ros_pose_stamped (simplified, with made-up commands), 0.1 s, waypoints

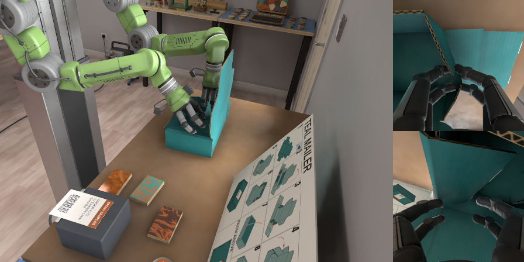R 506 -77 85, 69 3 -73, -29 93 -23, 57, tips 18 -34 130, 18 39 134, -18 34 133, -18 -35 134. L 477 142 40, 3 -1 -100, 0 100 -1, 0, tips 20 -1 141, 18 -15 145, -18 -9 137, -18 7 136. Base. Camera 708 -793 593, -23 78 -58, 94 33 6
right_pose: {position: {x: 0.5061, y: -0.0768, z: 0.0852}, orientation: {x: -0.178, y: 0.912, z: -0.054, w: 0.365}}
right_gripper: {position: 0.0571}
right_thumb: {thumb_x: 0.0182, thumb_y: -0.0341, thumb_z: 0.1305}
right_index: {index_x: 0.0184, index_y: 0.0390, index_z: 0.1345}
right_middle: {middle_x: -0.0184, middle_y: 0.0344, middle_z: 0.1334}
right_ring: {ring_x: -0.0184, ring_y: -0.0346, ring_z: 0.1338}
left_pose: {position: {x: 0.4773, y: 0.1422, z: 0.0400}, orientation: {x: 0.000, y: 1.000, z: -0.006, w: 0.015}}
left_gripper: {position: 0.0000}
left_thumb: {thumb_x: 0.0197, thumb_y: -0.0015, thumb_z: 0.1410}
left_index: {index_x: 0.0184, index_y: -0.0151, index_z: 0.1446}
left_middle: {middle_x: -0.0184, middle_y: -0.0094, middle_z: 0.1366}
left_ring: {ring_x: -0.0184, ring_y: 0.0070, ring_z: 0.1356}
base: {forward: 0.0000, left: 0.0000, turn_left: 0.000}

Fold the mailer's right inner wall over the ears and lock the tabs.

right_pose: {position: {x: 0.4933, y: -0.0856, z: 0.0466}, orientation: {x: -0.043, y: 0.964, z: 0.003, w: 0.264}}
right_gripper: {position: 0.0533}
right_thumb: {thumb_x: 0.0183, thumb_y: -0.0341, thumb_z: 0.1347}
right_index: {index_x: 0.0184, index_y: 0.0350, index_z: 0.1335}
right_middle: {middle_x: -0.0184, middle_y: 0.0345, middle_z: 0.1334}
right_ring: {ring_x: -0.0184, ring_y: -0.0346, ring_z: 0.1339}
left_pose: {position: {x: 0.4787, y: 0.1439, z: 0.0387}, orientation: {x: -0.002, y: 1.000, z: -0.002, w: 0.016}}
left_thumb: {thumb_x: 0.0187, thumb_y: -0.0141, thumb_z: 0.1324}
left_index: {index_x: 0.0184, index_y: 0.0021, index_z: 0.1379}
left_middle: {middle_x: -0.0184, middle_y: 0.0037, middle_z: 0.1296}
left_ring: {ring_x: -0.0184, ring_y: -0.0035, ring_z: 0.1295}
base: {forward: 0.0005, left: -0.0004, turn_left: -0.001}
